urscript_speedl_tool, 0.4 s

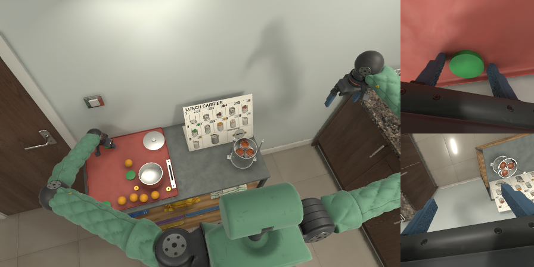R 592 917 699, 0 100 0, -97 0 -23, 110. L -521 1593 844, 7 96 26, -96 0 27, 72. Base. Camera 1611, 3 86 51, 100 -3 0

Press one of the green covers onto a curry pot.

speedl(in_tool([0.000, 0.000, 0.000, 0.00, 0.00, 0.00]), a=5) # right
rq_move(0) # right
speedl(in_tool([-0.001, 0.000, -0.001, 0.00, 0.00, 0.00]), a=5) # left
rq_move(142) # left
set_base([0.000, 0.000, 0.000])
